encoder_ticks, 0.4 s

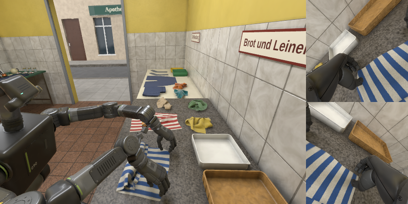R joints 114 28 -100 85 -114 77 -104, 647 -130 44, 0 0 -100, 97 -26 0, 28, tips 15 26 124, 21 68 126, 4 69 125, -12 69 121, -28 71 109. L joints 99 18 -75 63 64 -70 29, 708 82 42, -1 1 -100, -97 26 1, 28, tips 15 -25 124, 21 -68 125, 4 -69 125, -13 -69 122, -27 -71 109. Torso joints 170. Base. Camera 635 -550 604, 2 91 -41, 100 -3 -3
3345,2362,916,3013,755,2925,864,28,15,26,124,21,68,126,4,69,125,-12,69,121,-28,71,109,3174,2258,1199,2759,2778,1248,2376,28,15,-25,124,21,-68,125,4,-69,125,-13,-69,122,-27,-71,109,170,0,0,2048

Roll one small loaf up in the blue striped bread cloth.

3330,2364,908,3025,739,2915,882,28,15,25,125,21,69,126,4,69,125,-12,69,121,-28,71,109,3157,2264,1197,2770,2768,1261,2385,28,15,-25,124,21,-68,125,4,-69,125,-13,-69,122,-27,-71,109,170,0,0,2048
